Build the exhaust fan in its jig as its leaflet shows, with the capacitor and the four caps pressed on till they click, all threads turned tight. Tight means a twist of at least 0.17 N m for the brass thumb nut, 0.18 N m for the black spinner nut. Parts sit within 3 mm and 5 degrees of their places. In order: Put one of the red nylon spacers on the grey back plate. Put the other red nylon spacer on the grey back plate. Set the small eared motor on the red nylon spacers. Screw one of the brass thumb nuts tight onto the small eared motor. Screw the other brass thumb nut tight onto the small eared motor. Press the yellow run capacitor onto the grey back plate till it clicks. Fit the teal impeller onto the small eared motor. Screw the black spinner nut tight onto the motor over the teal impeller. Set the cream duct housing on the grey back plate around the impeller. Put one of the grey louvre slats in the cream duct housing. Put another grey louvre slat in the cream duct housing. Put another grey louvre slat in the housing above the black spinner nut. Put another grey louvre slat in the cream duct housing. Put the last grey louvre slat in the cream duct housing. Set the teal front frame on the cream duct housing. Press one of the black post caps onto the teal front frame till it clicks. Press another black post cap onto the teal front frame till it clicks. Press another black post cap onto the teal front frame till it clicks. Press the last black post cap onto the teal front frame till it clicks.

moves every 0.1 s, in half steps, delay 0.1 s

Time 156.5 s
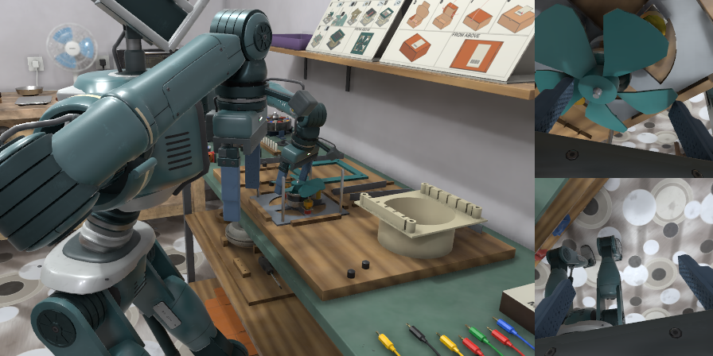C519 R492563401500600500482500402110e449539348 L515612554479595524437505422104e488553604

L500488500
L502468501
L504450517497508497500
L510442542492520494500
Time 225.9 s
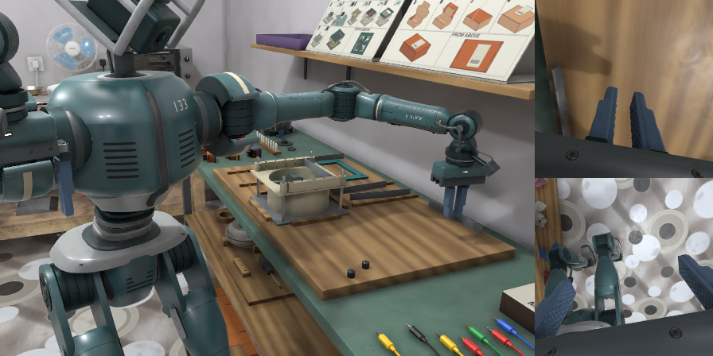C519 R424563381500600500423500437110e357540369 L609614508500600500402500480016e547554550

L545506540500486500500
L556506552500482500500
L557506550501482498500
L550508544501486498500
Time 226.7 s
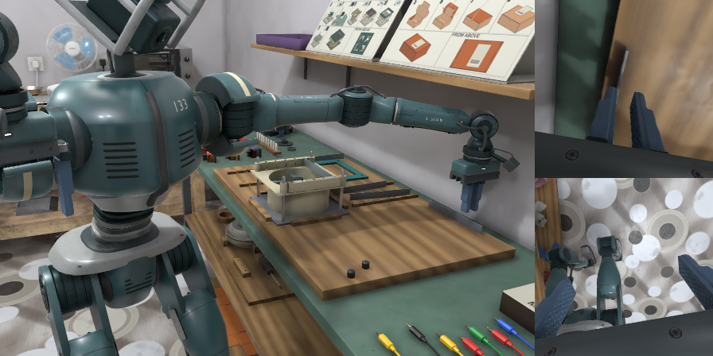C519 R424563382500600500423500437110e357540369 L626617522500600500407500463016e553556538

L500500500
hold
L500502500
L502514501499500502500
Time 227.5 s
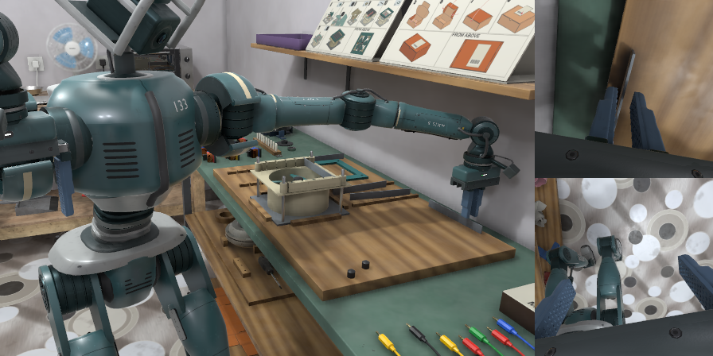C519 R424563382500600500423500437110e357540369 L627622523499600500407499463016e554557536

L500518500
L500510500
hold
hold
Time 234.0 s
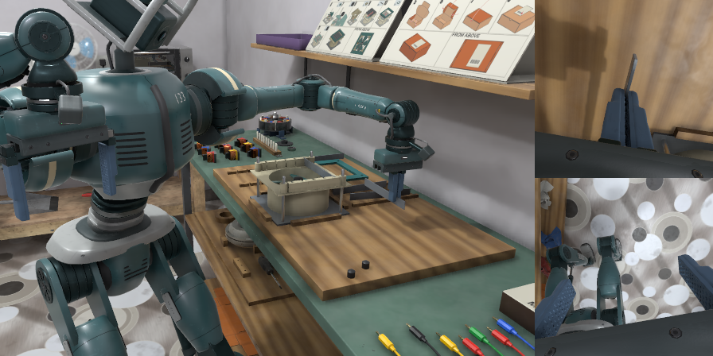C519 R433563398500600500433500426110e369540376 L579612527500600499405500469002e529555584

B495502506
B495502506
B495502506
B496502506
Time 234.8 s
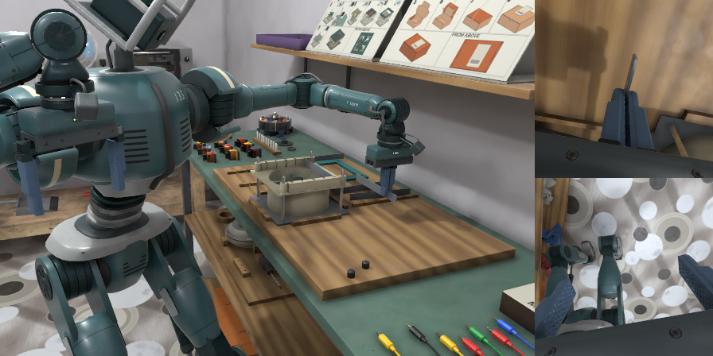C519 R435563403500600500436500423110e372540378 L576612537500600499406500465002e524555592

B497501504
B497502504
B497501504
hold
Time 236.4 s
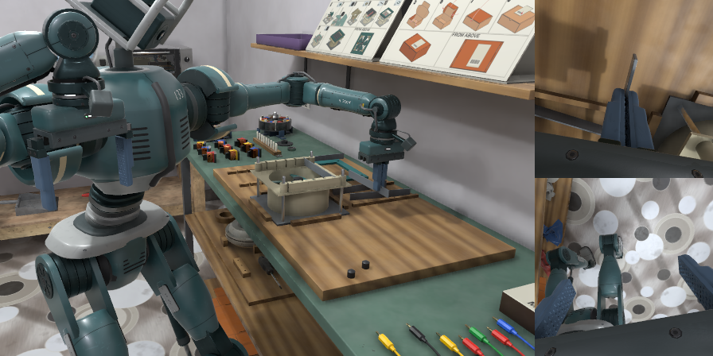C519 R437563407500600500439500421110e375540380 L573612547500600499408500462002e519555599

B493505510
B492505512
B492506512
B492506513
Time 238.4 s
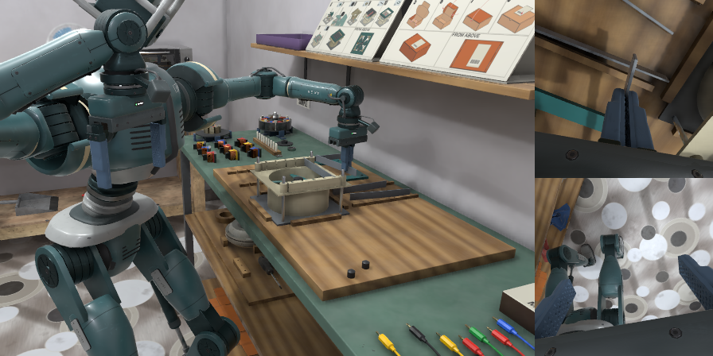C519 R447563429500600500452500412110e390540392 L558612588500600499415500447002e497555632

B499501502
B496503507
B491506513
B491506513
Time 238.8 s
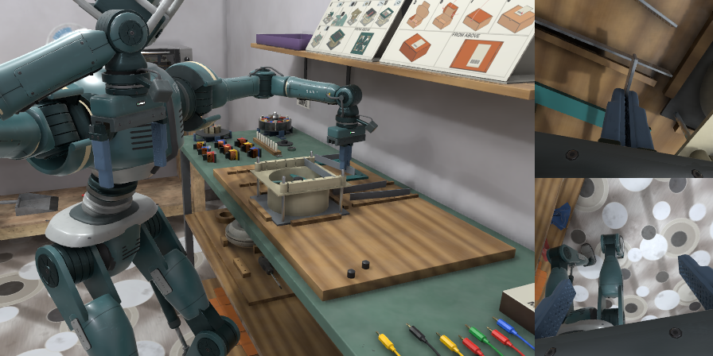C519 R447564430500600500453500412110e391540393 L557612591500600499415500447002e495555634

hold
hold
hold
hold
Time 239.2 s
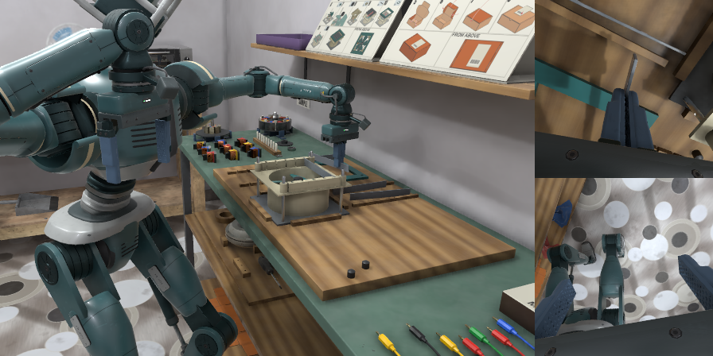C519 R448563434500600500455500411110e393540395 L554612597500600499417499445002e491555638

hold
hold
hold
L491490482500502500500
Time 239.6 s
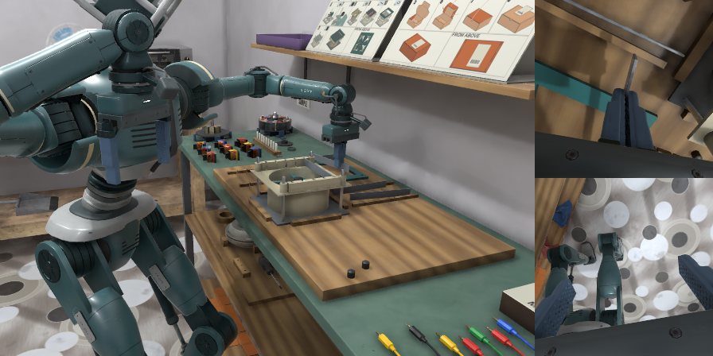C519 R448563433500600500455500411110e393540395 L554612596500600499417500445002e491555638

L483478460500504500500
L474464434500508500500
L468454419500510500500
L467436421499510502500
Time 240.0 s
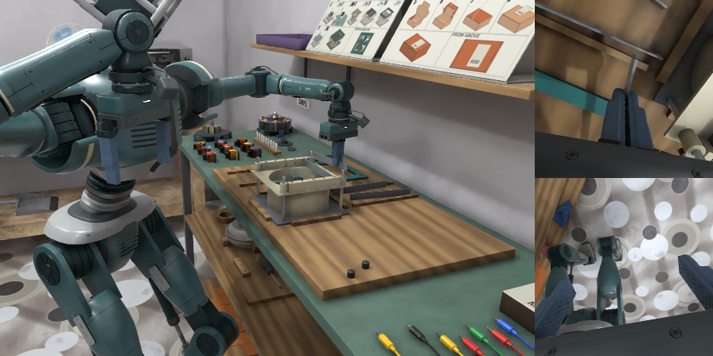C519 R448563434500600500455500411110e393540395 L551608589500600499415500447002e493554637

L468426429499510502500
L470434433499510502500
L469454430500508503500
L465480417500510503500
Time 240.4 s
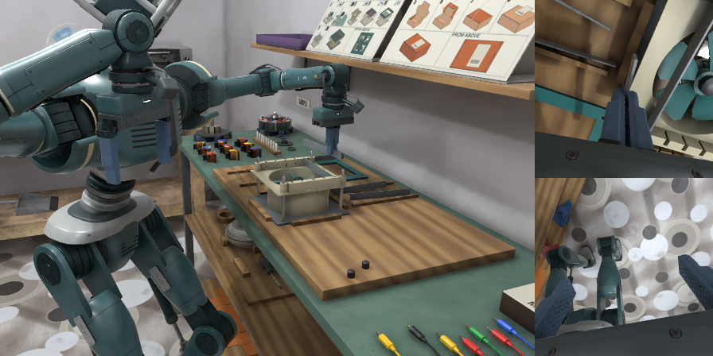C519 R448563434500600500455500411110e393540395 L544594574500600499411500454002e499553632

L461502406500512500500e541490456
L460518407500512500500e541496456
L464524421499510502500e535502461
L475528443499508502500
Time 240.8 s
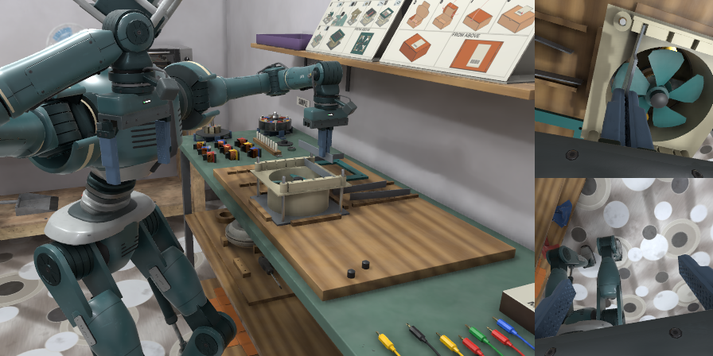C519 R448563433500600500455500411110e393540395 L536593556500600500408500461002e508552623

L486524467
L494514485
hold
hold
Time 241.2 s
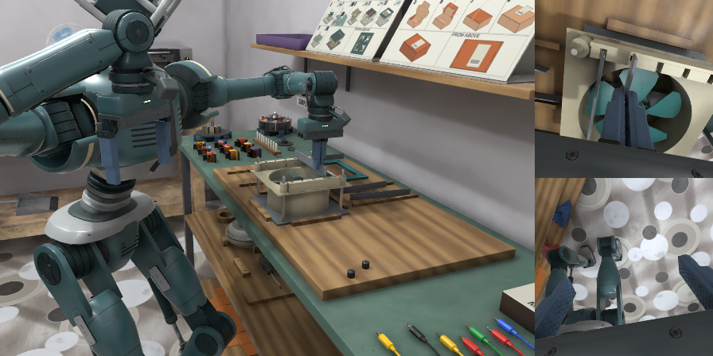C519 R448563434500600500455500411110e393540395 L533597547499600500407499464002e511553619

hold
L500500503
L498502506500502500500
L496504507501502498500
L498504509
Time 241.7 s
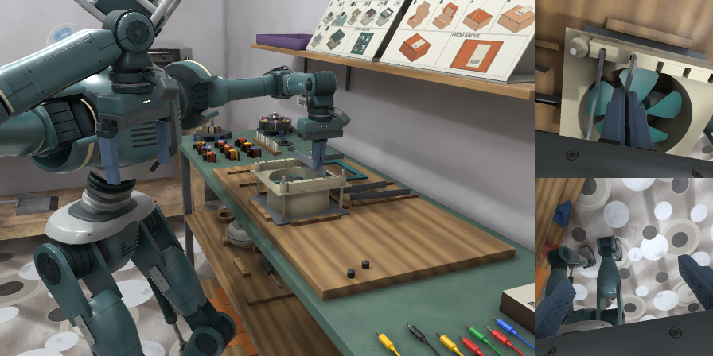C519 R448563434500600500455500411110e392540395 L532598548499600500406499465002e511553619

L499504507
L499508504
L499510502
L500512500
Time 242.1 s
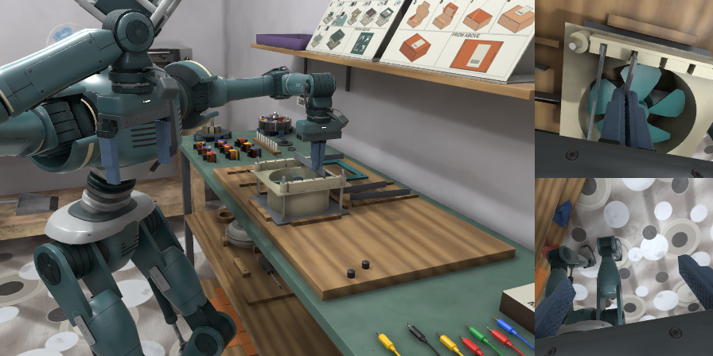C519 R448563434500600500455500411110e392540395 L532599549500600501406500465002e510553620

L501514498
L500498500498500499500
hold
hold
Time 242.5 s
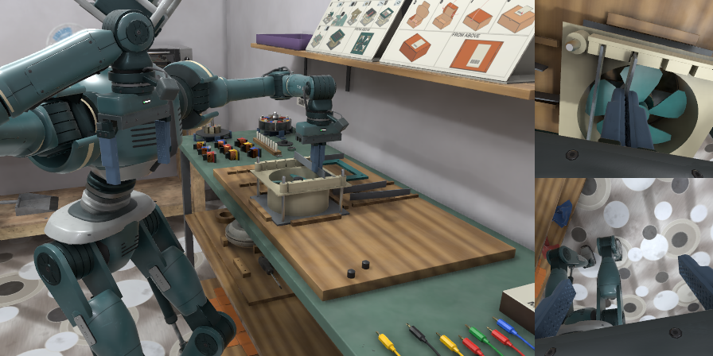C519 R448563434500600500455500411110e392540395 L532599549500600501406500465002e511554620

hold
L501500498
hold
hold
L500496500
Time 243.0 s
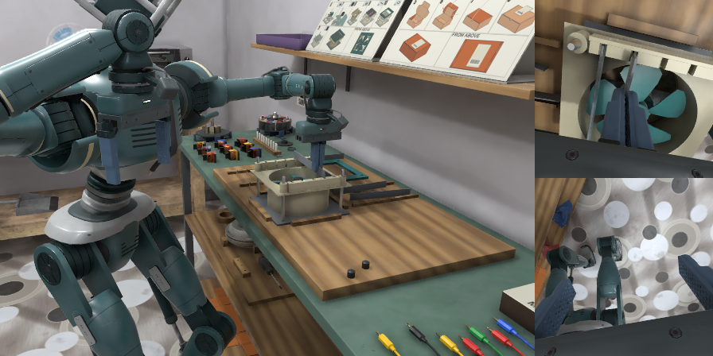C519 R448563434500600500455500411110e392540395 L532599549500600501406500465002e510553620

L500494500
L501492498
L501492498
L500496500
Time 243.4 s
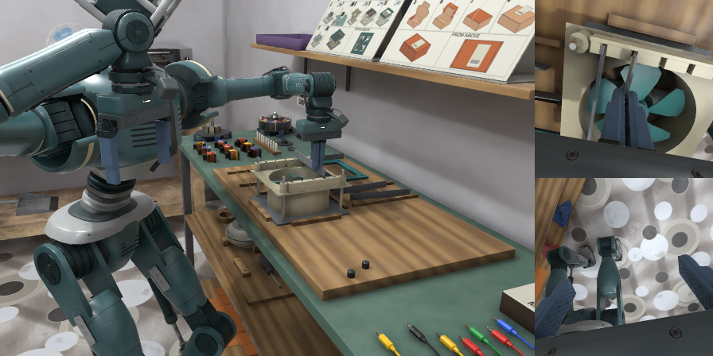C519 R448563434500600500455500411110e392540394 L532598549500600501406500465002e511553620

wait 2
L500500500
L500500500497500500500
L501500498496498499500
L501504498
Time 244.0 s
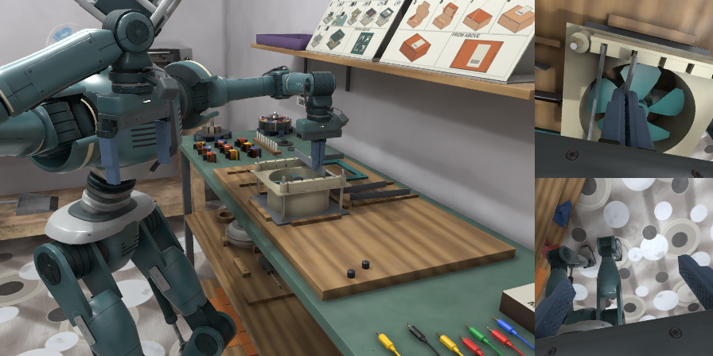C519 R448563433500600500455500411110e392540394 L532598549500600500406500465002e510553620

L498508499
L498510499
L500512500
L500512500
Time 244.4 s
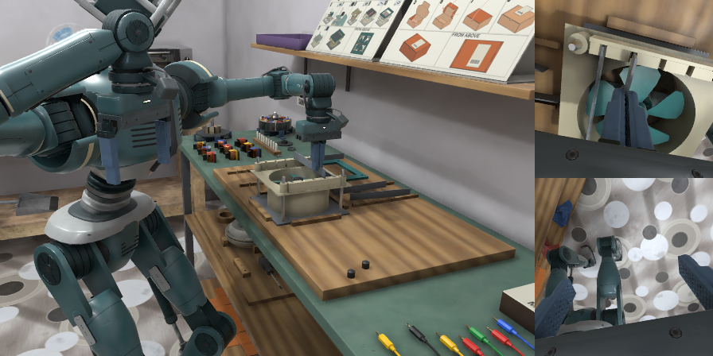C519 R448563434500600500455500411110e392540394 L532599549500600499407500464002e510554621

L500512500
L500512500
L500512500
L500512500
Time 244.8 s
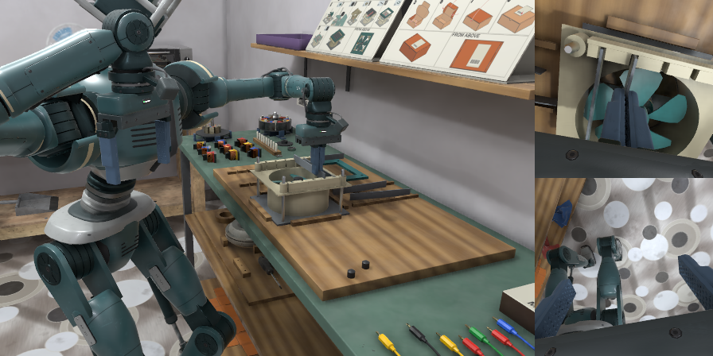C519 R448563434500600500455500411110e392540395 L532602549500600499407500464002e510554621

L500512500
L500512500
L500512500
L500508500
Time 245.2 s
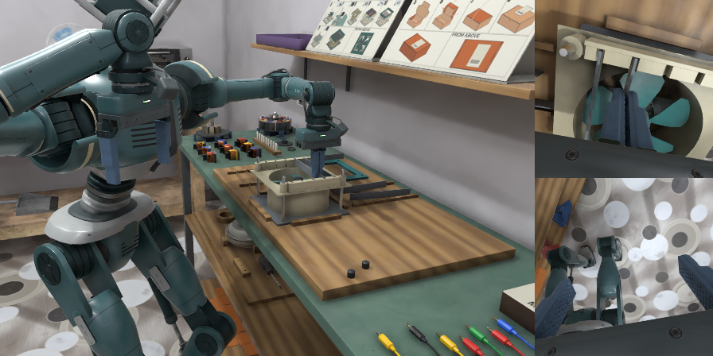C519 R448563434500600500455500411110e392540395 L532604549500600499407500464002e510555621

hold
L500500500
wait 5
L500500500500500500514
hold
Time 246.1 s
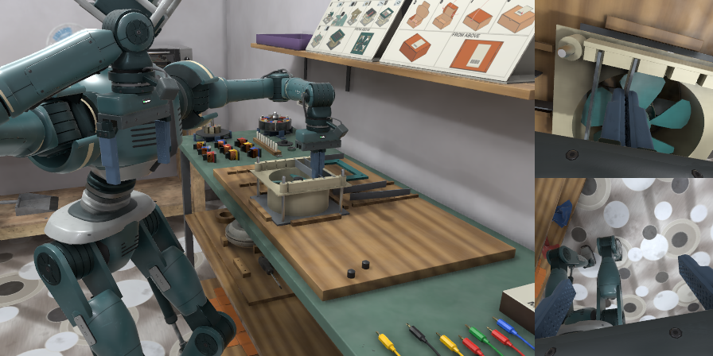C519 R448563434500600500455500411110e392540395 L532605549500600499407500464002e510555621

hold
hold
L500492500
L500474500
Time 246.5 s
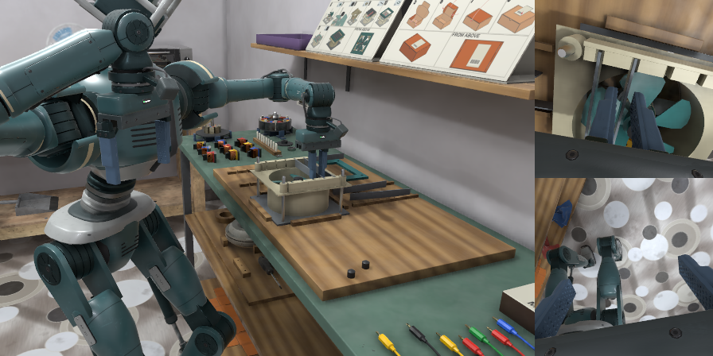C519 R448563434500600500455500411110e392540394 L532605549500600499407500464016e510555621

L501462508499498502500
L501464521500492500500
L501472545500484500500
L502480577500474500500
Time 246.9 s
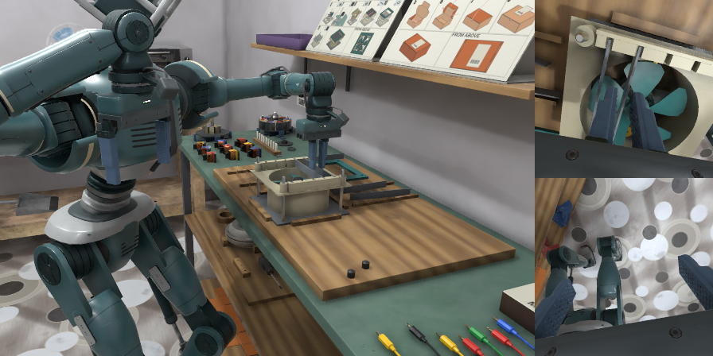C519 R448563433500600500455500411110e392540394 L532598552500600499408500461016e509554622

L505484600500466500500
L506484612502462501500
L509486614502460501500
L512490614502460501500
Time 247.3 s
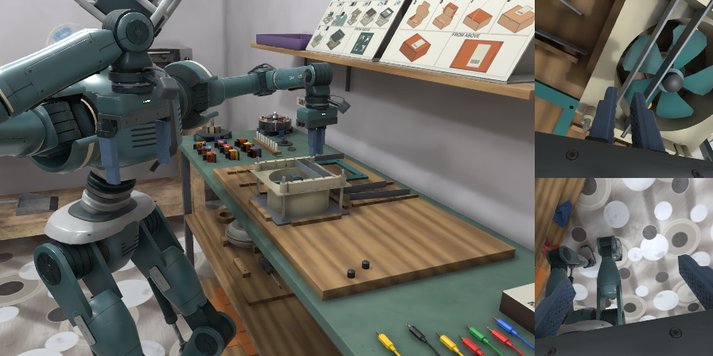C519 R448563434500600500455500411110e392540395 L533594573500600499421499439016e496553634

L512498608502462501500
L512506593500466500500
L513520581501470498500
L515542580503472500500
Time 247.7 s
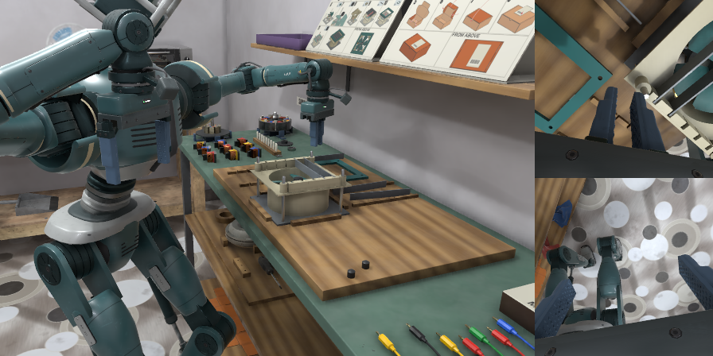C519 R448563434500600500455500411110e392540395 L536594594500600498440499420016e482553643

L515558585503470500500e463502516
L517558592500468500500e467504514
L522546599500464500500
L527532605501462498500
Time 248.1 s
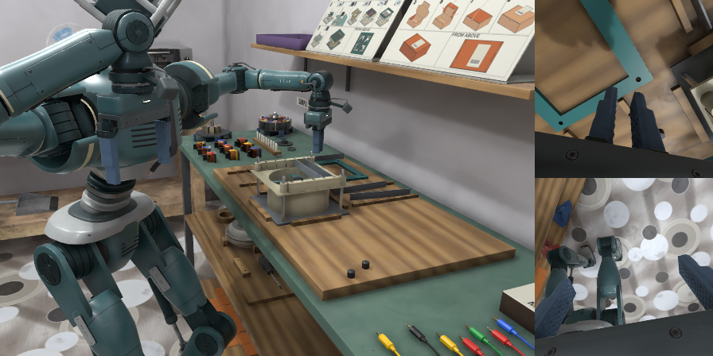C519 R448563434500600500455500411110e393540395 L540605612500600499459499409016e474553646

L529524610503460500500
L532518609503460500500
L533518608502460501500
L536518607501460498500
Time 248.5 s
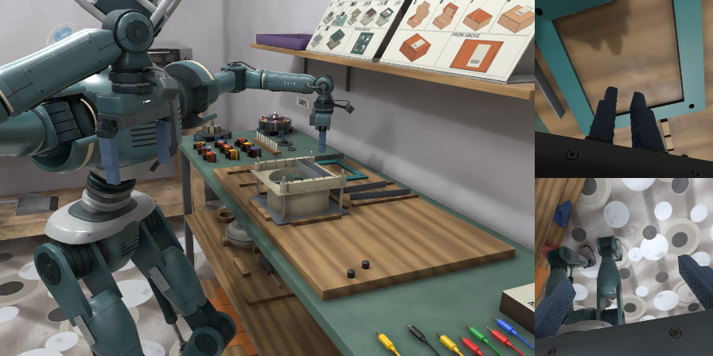C519 R448563434500600500455500411110e392540394 L546610634500600499488499401016e472552647

L540518606501460498500
L541516604501460498500
L542516597502462501500
L538514583502468501500
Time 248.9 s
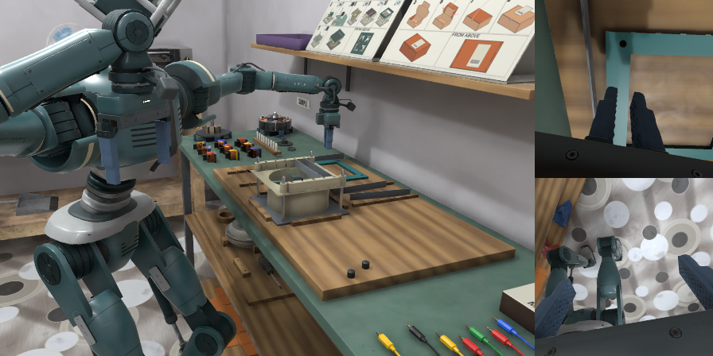C519 R448563434500600500455500411110e392540394 L555614657500600499517499401016e480553644

L533514566501474498500
L526514547501480498500
L517514530503488500500
L511510512
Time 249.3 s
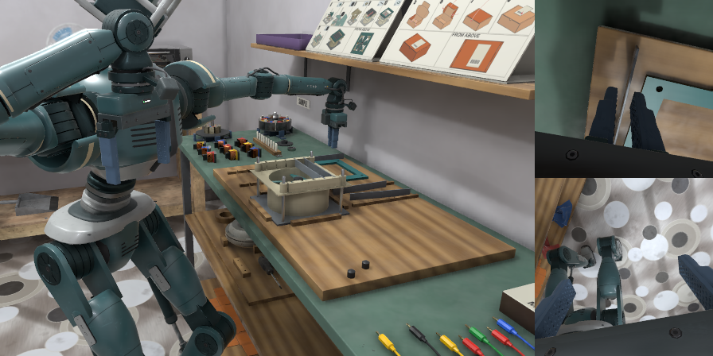C519 R448563434500600500455500411110e392540394 L561617670500600499535499406016e494556636

hold
L501500498500500500500
hold
hold
L501512493498500499500
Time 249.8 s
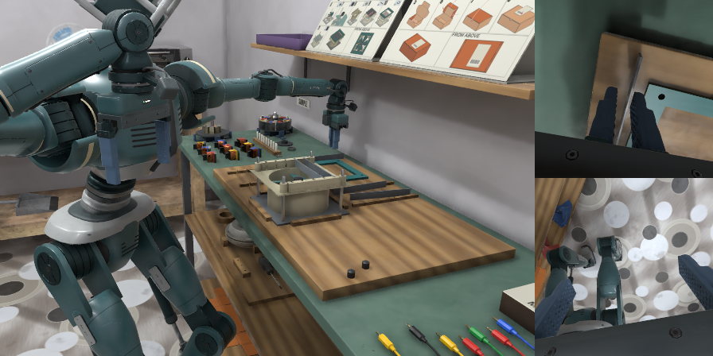C519 R448563434500600500455500411110e392540395 L562618671499600500536500407016e497557634

L500524487
L500530487
L500530490
L502526494
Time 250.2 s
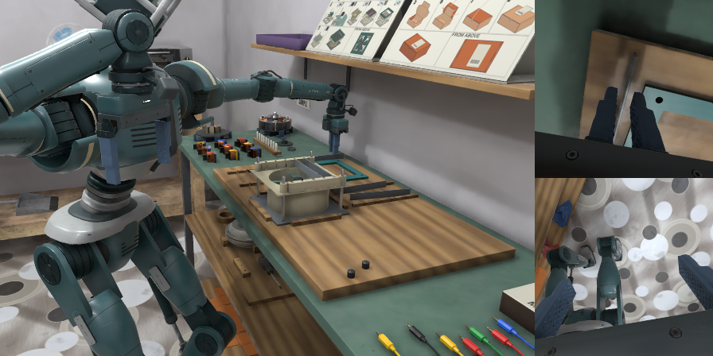C519 R448563434500600500455500411110e392540395 L562623669500600499536499407016e496557635

L500518497498500499500
L500510500
hold
hold
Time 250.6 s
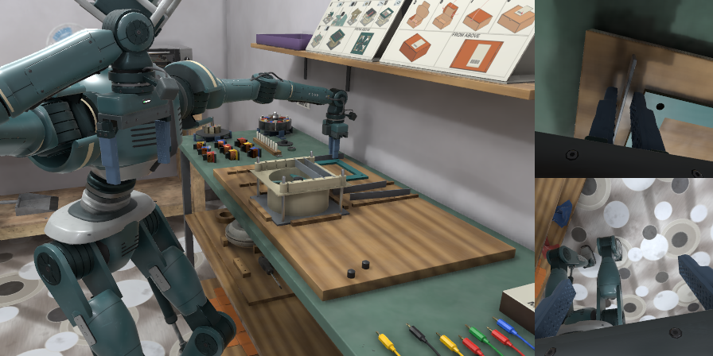C519 R448563434500600500455500411110e392540394 L562626668500600499536498407016e496559634

hold
L500500500500500500484
hold
hold
hold
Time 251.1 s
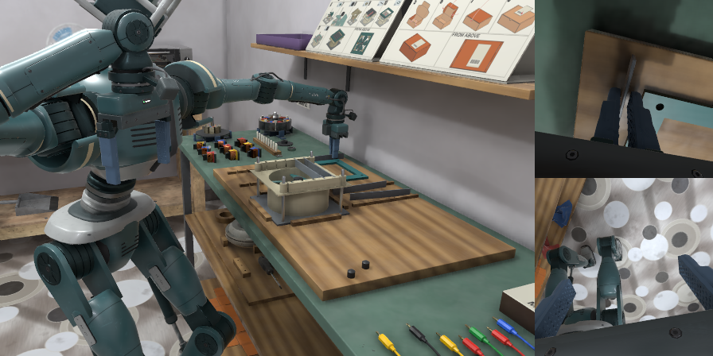C519 R448563434500600500455500411110e392540395 L562626668500600499536498407005e496559634

hold
hold
L498488499
L499470494500502500500
L494460476500508500500
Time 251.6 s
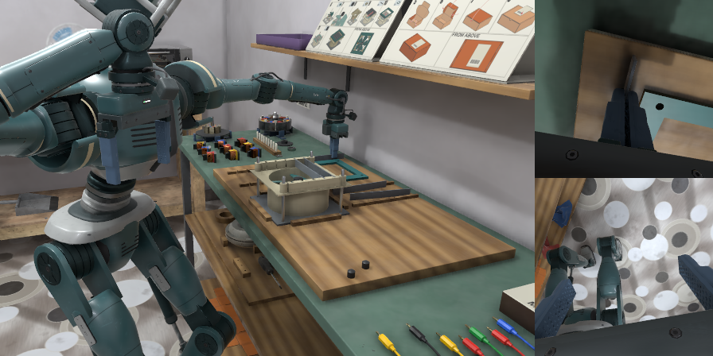C519 R448563434500600500455500411110e392540395 L562626668500600499536499407002e496558635

L487466447500518500500
L479472422500528500500
L475476404499534502500
L475478396499538502500e455494523
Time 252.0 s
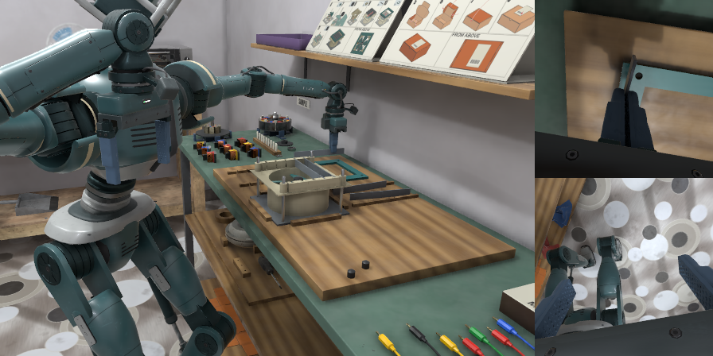C519 R448563434500600500455500411110e392540394 L559618659500600499524499403002e486554641

L473478395499538502500e465500518
L473478395497538500500e474500512
L472478396497538500500e485496508
L473478395499538502500e493498505
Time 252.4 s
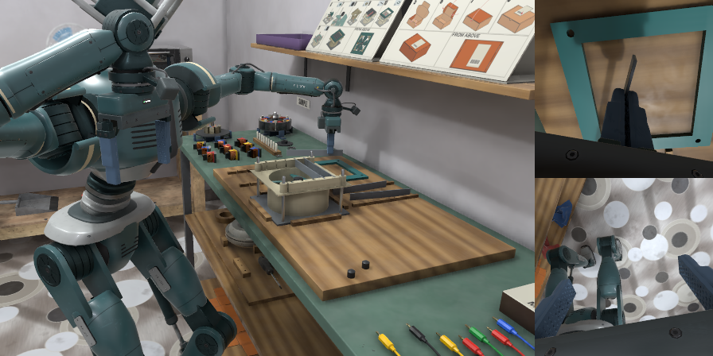C519 R448563434500600500455500411110e393540395 L553613637500600500497500400002e478553645

L473478395499538502500e500500500
L473478395499538502500e508502496
L473478395499538502500
L473470397499536502500
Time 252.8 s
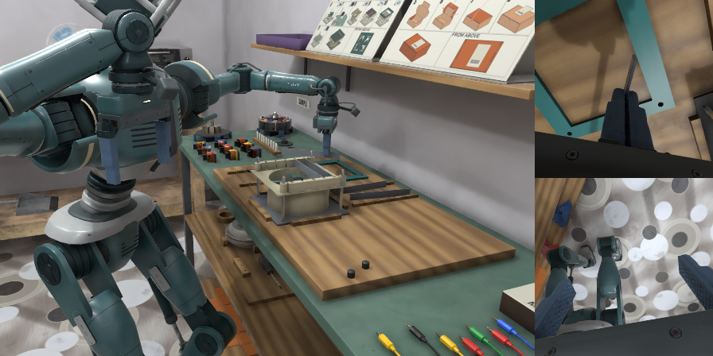C519 R448563434500600500455500411110e393540395 L546609615500600500470500405002e477553645

L474456403499534502500
L478440414499530502500
L480428427499526502500
L480436424499526502500
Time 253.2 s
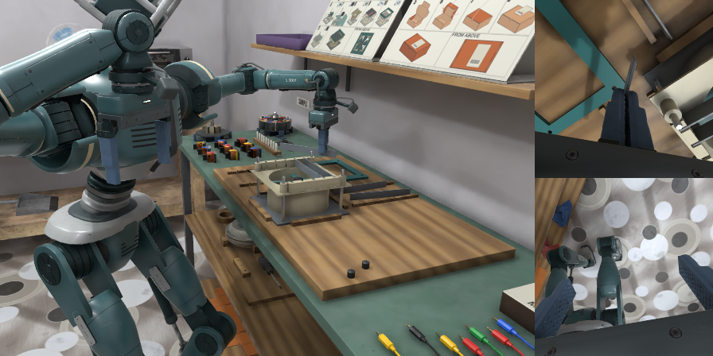C519 R448563434500600500455500411110e393540395 L541599596500600500447500415002e483553643

L476462413499532502500
L474488400499536502500
L472504396499538502500
Re500500500 L470512395500538500500e558496455
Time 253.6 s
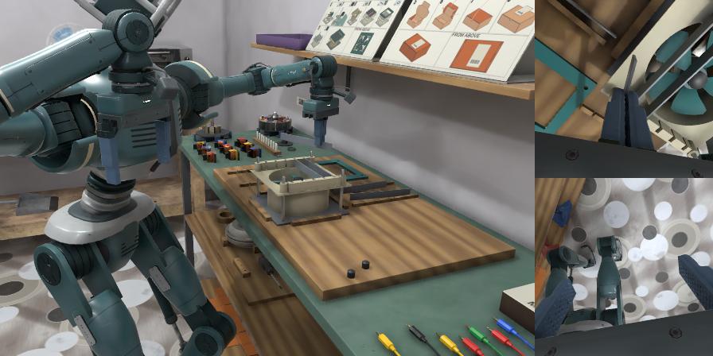C519 R448563434500600500455500411110e393540395 L536590578499600500429499429002e493553637

L470514395498538499500e559494448
L472514399498536499500e557496443
L474516409499532502500
L480516427499526502500
